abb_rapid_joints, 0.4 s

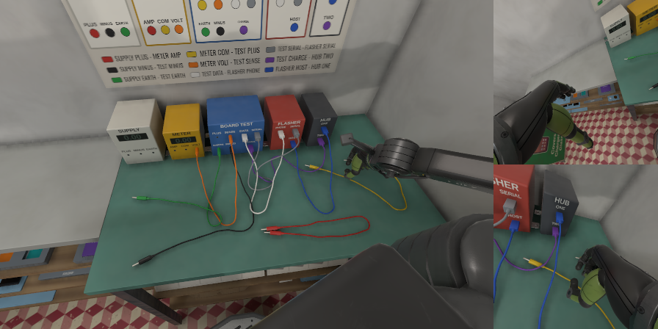R joints 101 110 -129 120 -149 49 -87, 325 -517 35, 17 13 -98, 62 -78 0, 9, tips 18 30 106, 18 65 108, 6 43 74, -10 40 66, -22 40 60. L joints 110 96 -86 142 82 -81 46, 331 326 259, 0 0 -100, -100 0 0, 96, tips 15 12 123, 21 -106 124, 4 -106 125, -13 -107 122, -28 -104 102. Torso joints 460. Base. Head -29 50. Camera 87 -38 575, 57 -32 -76, -49 -87 0
T_ROB_R: MoveAbsJ [101.4,109.7,-128.9,120.3,-148.8,49.3,-87.0], vmax, fine, tool0;
T_ROB_R: g_MoveTo 9.2;
T_ROB_R: Set_thumb [17.6,29.7,106.2];
T_ROB_R: Set_index [17.8,64.6,108.1];
T_ROB_R: Set_middle [6.5,43.1,74.3];
T_ROB_R: Set_ring [-9.6,40.3,66.1];
T_ROB_R: Set_little [-21.7,39.6,59.5];
T_ROB_L: MoveAbsJ [110.2,96.1,-85.7,141.5,81.5,-80.9,46.3], vmax, fine, tool0;
T_ROB_L: g_MoveTo 96.0;
T_ROB_L: Set_thumb [15.0,12.0,123.1];
T_ROB_L: Set_index [21.1,-105.7,124.2];
T_ROB_L: Set_middle [4.0,-106.2,125.3];
T_ROB_L: Set_ring [-12.5,-106.9,121.5];
T_ROB_L: Set_little [-28.1,-104.4,102.2];
Set_torso [459.8];
Set_base [0.0,0.0,0.0];
Set_head [-29.2,49.5];

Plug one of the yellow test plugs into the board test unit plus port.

T_ROB_R: MoveAbsJ [98.3,103.7,-132.9,118.3,-155.7,48.2,-74.4], vmax, fine, tool0;
T_ROB_R: g_MoveTo 9.5;
T_ROB_R: Set_thumb [17.3,28.9,107.0];
T_ROB_R: Set_index [17.5,65.1,108.0];
T_ROB_R: Set_middle [6.5,43.2,73.6];
T_ROB_R: Set_ring [-9.7,40.3,65.6];
T_ROB_R: Set_little [-21.6,39.6,59.6];
T_ROB_L: MoveAbsJ [110.1,96.1,-85.7,141.5,81.4,-80.8,46.3], vmax, fine, tool0;
